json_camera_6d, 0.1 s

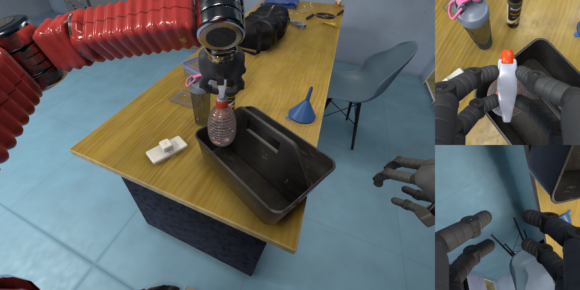R 387 91 462, -1 21 98, -65 -75 15, 32, tips 18 -24 147, 18 24 147, -18 24 147, -18 -23 147. L 12 -155 539, 4 14 99, 100 5 -5, 14, tips 19 14 146, 18 -16 146, -18 -15 145, -18 15 145. Camera 575, 0 -69 -72
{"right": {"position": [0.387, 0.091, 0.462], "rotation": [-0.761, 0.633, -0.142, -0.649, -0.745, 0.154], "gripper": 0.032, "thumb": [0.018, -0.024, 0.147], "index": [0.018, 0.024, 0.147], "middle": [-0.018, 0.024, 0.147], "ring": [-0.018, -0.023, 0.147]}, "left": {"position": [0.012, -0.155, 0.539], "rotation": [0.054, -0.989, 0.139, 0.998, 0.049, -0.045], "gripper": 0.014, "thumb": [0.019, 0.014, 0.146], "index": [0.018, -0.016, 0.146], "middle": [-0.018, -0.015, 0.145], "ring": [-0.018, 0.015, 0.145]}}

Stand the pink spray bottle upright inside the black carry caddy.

{"right": {"position": [0.387, 0.091, 0.462], "rotation": [-0.761, 0.633, -0.142, -0.649, -0.745, 0.154], "gripper": 0.032, "thumb": [0.018, -0.024, 0.147], "index": [0.018, 0.024, 0.147], "middle": [-0.018, 0.024, 0.147], "ring": [-0.018, -0.023, 0.147]}, "left": {"position": [0.013, -0.121, 0.574], "rotation": [0.052, -0.989, 0.138, 0.998, 0.045, -0.048], "gripper": 0.000, "thumb": [0.018, -0.010, 0.133], "index": [0.018, 0.019, 0.126], "middle": [-0.018, 0.019, 0.125], "ring": [-0.018, -0.020, 0.126]}}
